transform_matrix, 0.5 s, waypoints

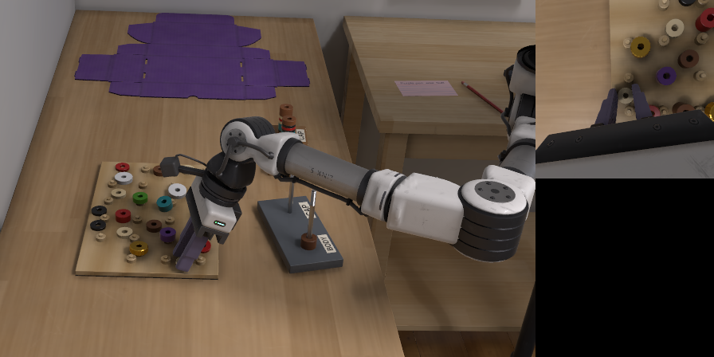R 789 241 25, 39 14 -91, 34 -94 0, 25. Base. Camera 570 1344 866, 7 -85 -52, -99 -12 6
matrix: 0.854 0.341 0.394 0.789 0.310 -0.940 0.142 0.241 0.419 0.001 -0.908 0.025; gripper: 0.025
base: 0.000 0.000 0.000

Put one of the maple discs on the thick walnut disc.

matrix: 0.854 0.341 0.394 0.782 0.310 -0.940 0.142 0.239 0.419 0.000 -0.908 0.084; gripper: 0.019
